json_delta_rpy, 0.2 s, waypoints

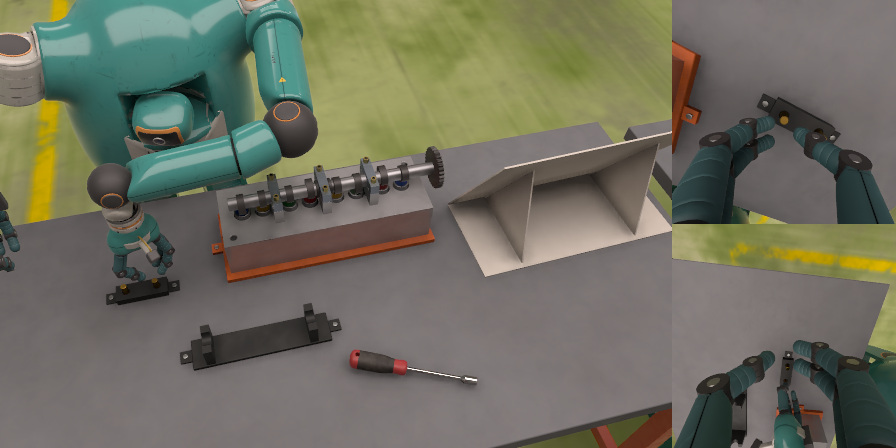R 341 -323 216, 0 0 -100, -100 1 0, 19, tips 0 -19 145, 12 18 146, -12 18 147. L 343 -131 64, 0 0 -100, 27 -96 0, 20, tips 0 19 145, 12 -18 147, -12 -18 147. Base. Camera 1065 -41 991, -58 23 -78, 39 92 -1

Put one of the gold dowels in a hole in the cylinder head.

{"right": {"position": {"x": 0.1, "y": 0.0, "z": -0.1}, "grip": 0.16, "thumb": {"thumb_x": 0.0, "thumb_y": -0.3, "thumb_z": -0.2}, "index": {"index_x": 0.0, "index_y": 0.6, "index_z": -0.1}, "middle": {"middle_x": 0.0, "middle_y": 0.0, "middle_z": -0.2}}, "left": {"position": {"x": 0.1, "y": 0.0, "z": -10.6}, "thumb": {"thumb_x": 0.0, "thumb_y": 0.3, "thumb_z": 0.1}, "index": {"index_x": 0.0, "index_y": -0.4, "index_z": 0.1}, "middle": {"middle_x": 0.0, "middle_y": -0.6, "middle_z": 0.1}}}
